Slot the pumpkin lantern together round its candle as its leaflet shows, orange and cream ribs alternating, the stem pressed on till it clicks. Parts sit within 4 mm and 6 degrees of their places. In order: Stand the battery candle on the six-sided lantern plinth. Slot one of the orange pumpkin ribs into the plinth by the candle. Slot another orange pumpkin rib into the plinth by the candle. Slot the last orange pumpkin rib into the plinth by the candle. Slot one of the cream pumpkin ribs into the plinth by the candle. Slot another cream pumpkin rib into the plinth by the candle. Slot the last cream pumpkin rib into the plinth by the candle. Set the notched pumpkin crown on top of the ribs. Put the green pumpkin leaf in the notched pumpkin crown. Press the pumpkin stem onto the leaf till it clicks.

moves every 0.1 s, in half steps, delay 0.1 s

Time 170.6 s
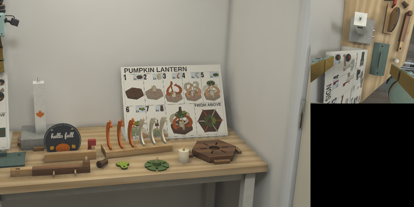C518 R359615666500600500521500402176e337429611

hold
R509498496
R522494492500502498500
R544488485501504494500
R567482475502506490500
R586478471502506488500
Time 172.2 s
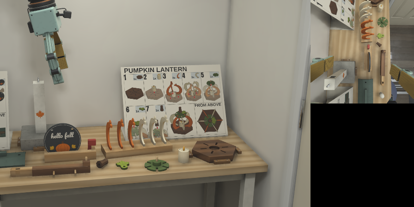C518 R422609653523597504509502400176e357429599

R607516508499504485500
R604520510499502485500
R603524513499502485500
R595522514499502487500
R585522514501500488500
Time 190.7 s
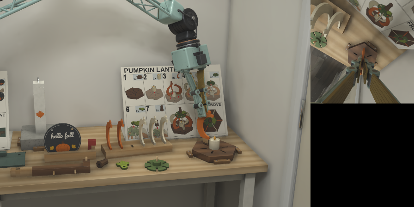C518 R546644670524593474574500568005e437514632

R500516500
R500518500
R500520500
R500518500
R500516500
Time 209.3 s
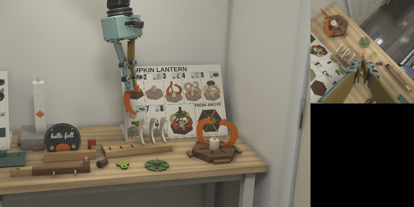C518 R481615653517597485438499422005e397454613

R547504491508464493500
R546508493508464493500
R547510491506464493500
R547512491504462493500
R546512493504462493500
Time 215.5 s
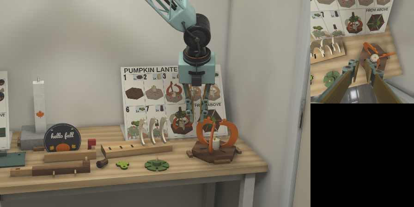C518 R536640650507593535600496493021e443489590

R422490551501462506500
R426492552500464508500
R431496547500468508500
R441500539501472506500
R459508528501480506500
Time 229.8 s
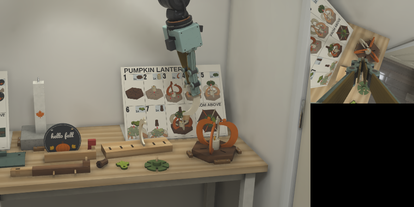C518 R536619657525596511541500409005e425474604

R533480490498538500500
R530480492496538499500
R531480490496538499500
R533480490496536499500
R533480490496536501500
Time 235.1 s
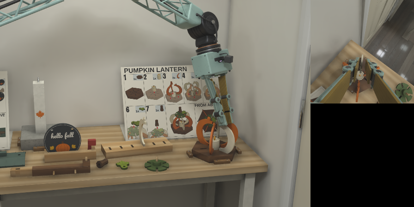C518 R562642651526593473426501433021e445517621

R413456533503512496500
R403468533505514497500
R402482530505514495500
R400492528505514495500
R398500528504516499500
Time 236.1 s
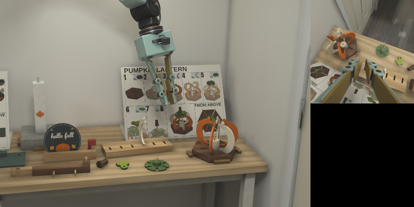C518 R510632666525593472412510454021e416482631

R412516518495518515500
R425518515496516511500
R449518508
R471516502499506506500
R490510500
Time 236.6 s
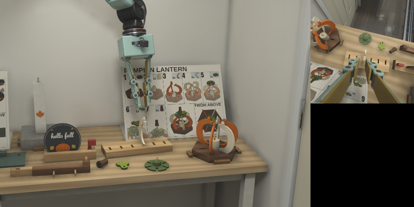C518 R489636671514593466405502467021e410482638

hold
R500502500
hold
hold
hold
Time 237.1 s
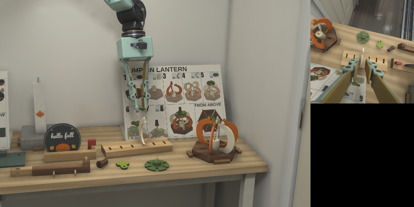C518 R487637671511593466405500469021e410483638

R502510498500502500500
R504520493
R506534489
R505540485
R505538485
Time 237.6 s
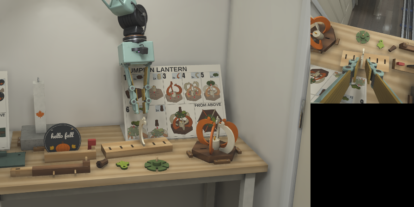C518 R488643669511593465405500470021e412486639

R504530489500500500500
R502522492
R501516494
R501506496
R500502498
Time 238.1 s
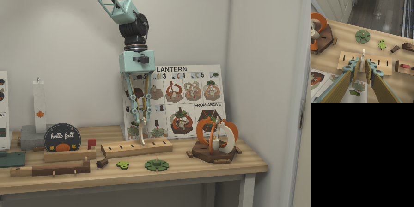C518 R489649667510593465405499470021e415490639

hold
R500500500500500500479
hold
R500500500
hold
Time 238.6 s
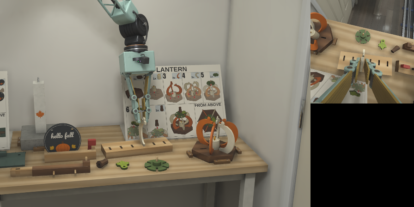C518 R489650666510593465405499470008e416490639

hold
hold
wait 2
R500484500
R502468500500498500500
R511460496502490502500
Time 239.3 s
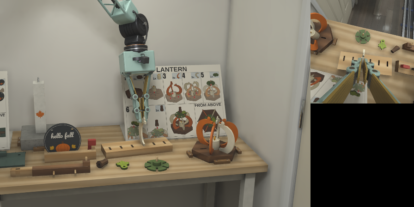C518 R489647667511593465405500470005e414488638

R526466493504480503500
R537478489505472503500
R543486491507466504500
R545494489508464502500
R543494489506464499500
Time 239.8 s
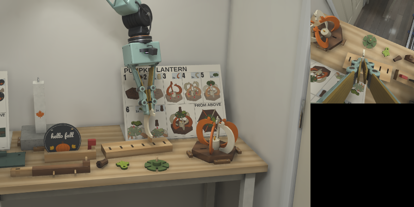C518 R496641665514595471413498451005e415483633

R543494491507464497500
R545494491507464497500
R543494489505464497500
R543496489505464497500
R545496489503464496500
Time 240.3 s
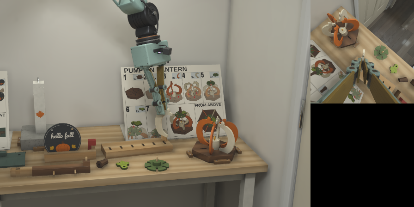C518 R508639662522596482435501424005e418480625

R545496489503462496500
R543496489503462496500
R544498487501464496500
R545498489501464496500
R545498489499464496500
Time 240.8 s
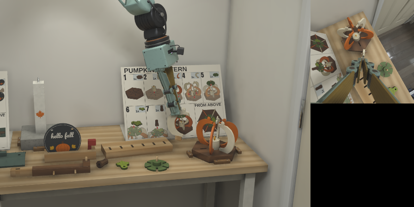C518 R522639658529596493469503405005e423479617

R545498489499464496500
R545500489499464496500
R546502487499464494500
R543504489499464494500
R539506490499468494500
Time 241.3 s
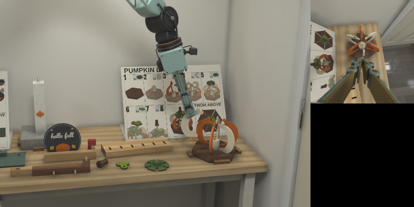C518 R533639656532595501500501400005e428481612

R532510492499474494500
R522514494499484494500
R509518496501492496500
R502516500
R500508500
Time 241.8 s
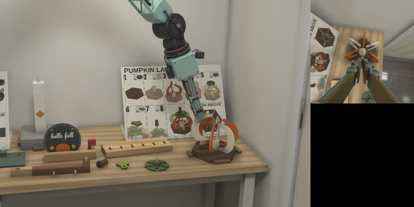C518 R541642654535593508521500402005e432485608

hold
R500500500
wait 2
R502502502
R504504503
R502508502
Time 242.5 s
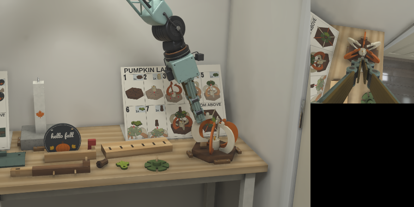C518 R541643654535593508521500402005e432485609

R500508500
R500512500500498498500
R500516500
R500518500
R500518500
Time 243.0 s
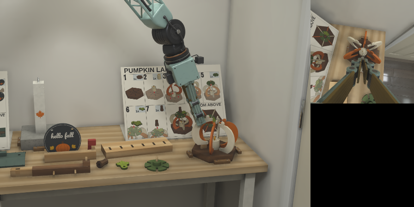C518 R541647654536593508522500402005e434488609

R500520500
R500518500
R500510500
hold
hold
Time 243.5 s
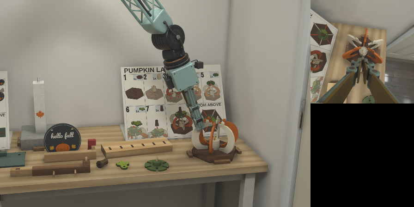C518 R541650654536593508522500402005e435489610

R500504500500500502515
hold
hold
R500500500
hold
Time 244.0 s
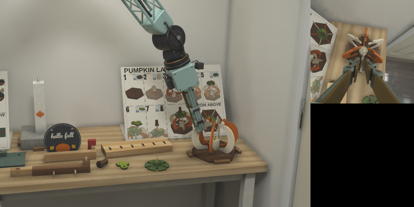C518 R541651654535593508522500402021e435490610

hold
hold
hold
R496486499
R486474497500502500509
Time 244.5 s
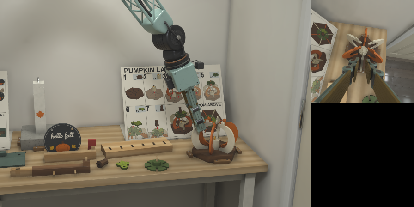C518 R541651654535593508522500402021e435490610

R464472484500510500500
R445484472500518502500
R430500463500526502500
R421516457497534504500
R422526455497534504500
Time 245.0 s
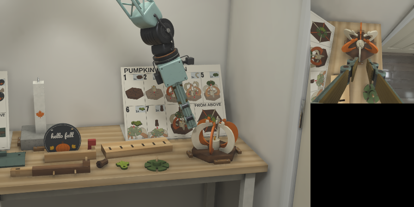C518 R527647648536593503506501400030e427479609

R425528456497534504500
R427528456497534504500
R429530459495532503500
R435532460496530501500
R442532463496528501500
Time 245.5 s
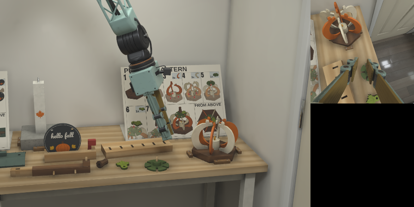C518 R509653637535593494478501402030e423476611

R459530471496520501500
R475526481498512502500
R488520487498508502500
hold
hold
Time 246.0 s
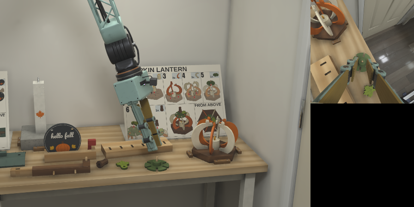C518 R500660630534593487463501407030e423477614

hold
R502502500
R504514499
R509526498500498502500
R513534495
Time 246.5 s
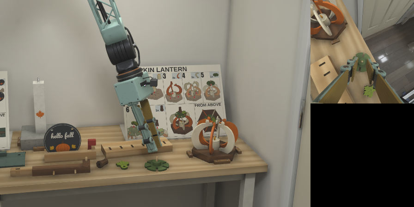C518 R500661630534593486462500407030e424478614

R513536495
R511530496
R509520498
R502510498
hold
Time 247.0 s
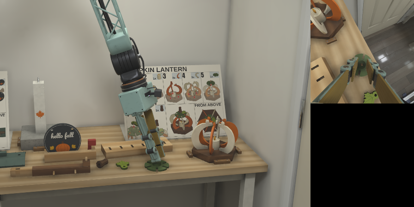C518 R503670629533593486463499407030e429485615

hold
R500498500500500500470
hold
hold
hold
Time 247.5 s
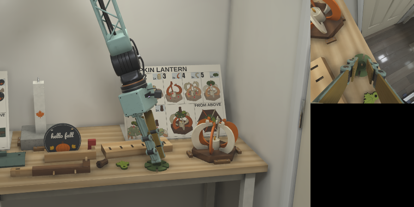C518 R503670629533593486463499407027e429486615

hold
hold
hold
hold
R500486500
R504468503
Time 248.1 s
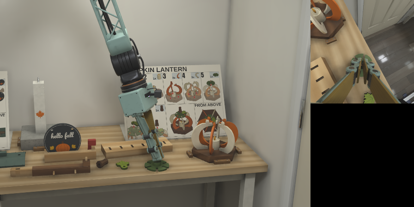C518 R503670629533593486463499407006e429485615

R516444510502494500500
R533430517502488502500
R548426524499482504500
R559432531499478504500
R568438535502474502500
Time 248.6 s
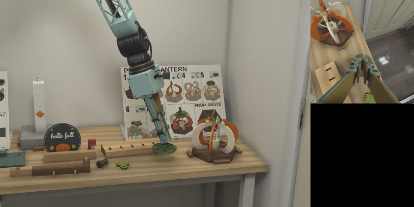C518 R511653634533594490473499404006e425477611

R572440536502472500500
R576442538502470498500
R577444541502468498500
R581446542503468496500
R583450542505468497500
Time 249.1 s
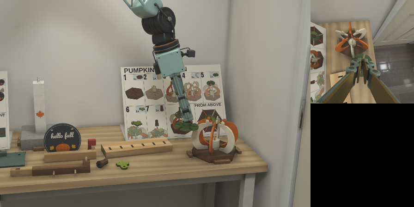C518 R531637645532595498500498400006e426477607

R587454543505466495500
R587460545504464493500
R577486541504468493500
R563514532504476493500
R541530519504484493500
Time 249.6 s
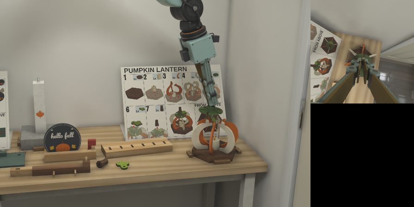C518 R554629657531595510531500405006e436488606

R517530508
R502522500
R496512497
R498506500
hold
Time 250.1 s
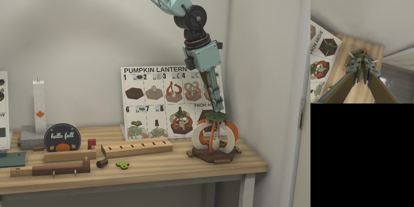C518 R557634658534593512534500406006e438491606

hold
hold
R498504498
R498510498
R498514498
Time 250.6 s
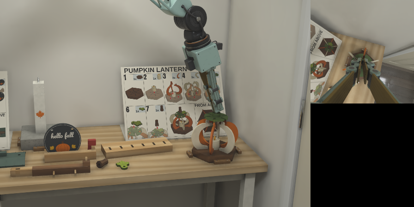C518 R556634658533594512534500406006e438491606

R498516500
R500518500
R500518500
R500512500
hold
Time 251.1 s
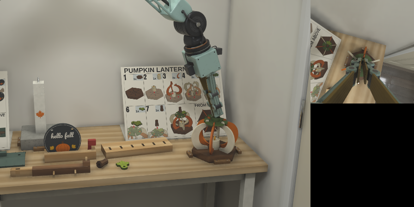C518 R556639658533594512534500406006e439493607

hold
hold
R500500500500500500517
hold
hold
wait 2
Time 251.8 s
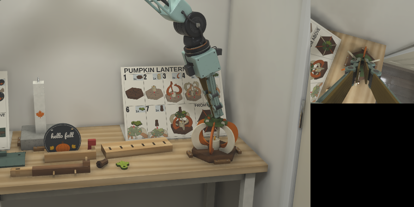C518 R556639658533594512534500406017e439494607

hold
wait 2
R494486499
R487474495500498500520
R468474487498490500500
R452488478497478504500
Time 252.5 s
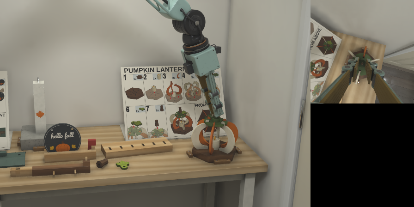C518 R555636657533593512535500406024e438491606

R439502471495470503500
R433514468495466503500
R429522469495464503500
R433524468495464503500
R431524467495464503500
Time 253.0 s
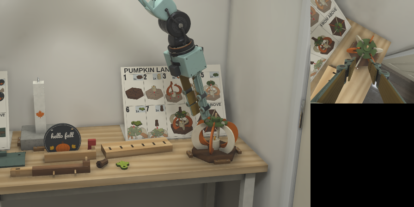C518 R539637650530594517559496419044e432480600

R433526468497462504500
R433524468497462504500
R433526468497464504500
R433528470497464504500
R433526470497464504500
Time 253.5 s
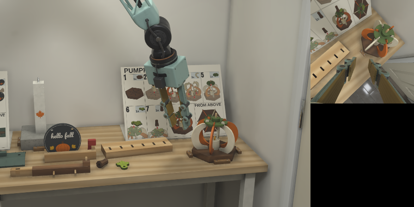C518 R520644641524594523583493445044e429474594

R435526470497464505500
R435526470498462508500
R435528470498462510500
R435530470498464510500
R434530472498464510500
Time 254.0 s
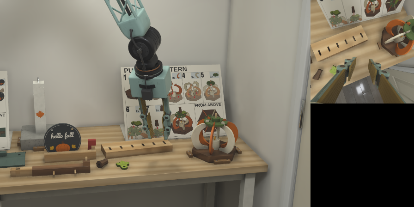C518 R502651632513595528597494476044e430472588

R435530470500464510500
R434530472502464509500
R436532472503464507500
R442530476503468507500
R453528480503474505500
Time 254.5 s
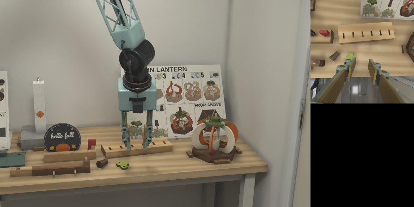C518 R484659624498595530599498510044e433474584

R466524489503480505500
R478520495502488502500
R490512498
hold
hold
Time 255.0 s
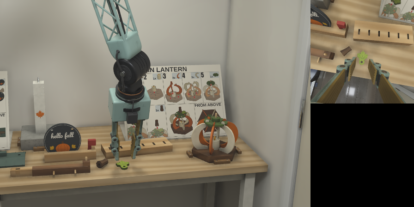C518 R476665621492595531597500526044e436477582

hold
R497512505
R496524511498498502500
R497534514
R497536514500500500500
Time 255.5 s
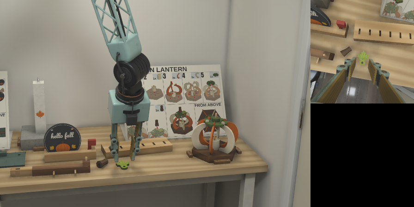C518 R475668623491595530596501526044e438481585

R498532510
R499522506
hold
hold
R500500500
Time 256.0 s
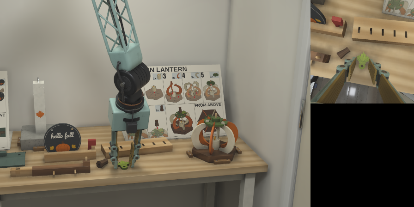C518 R475674625491595530596501526044e441485587

R500500500500500500460
R500500500500500500460
R500500500500500500460
R500500500500500500461
hold
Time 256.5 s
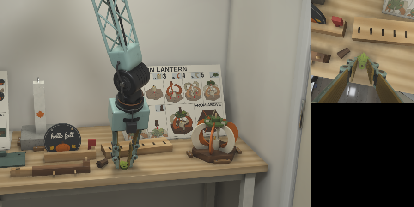C518 R475674625491595530597501526025e441484587

hold
hold
hold
R502486502500502500500
R509472504498506500500
R526460512496514499500
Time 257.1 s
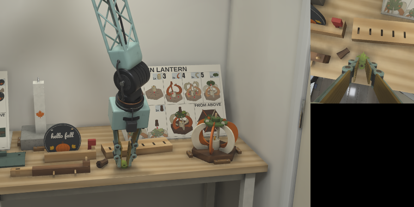C518 R475672625492595531597501525022e440484587

R547456520494524501500
R558456524494532501500
R564456526496536497500
R564458526497536493500
R564458526500536492500
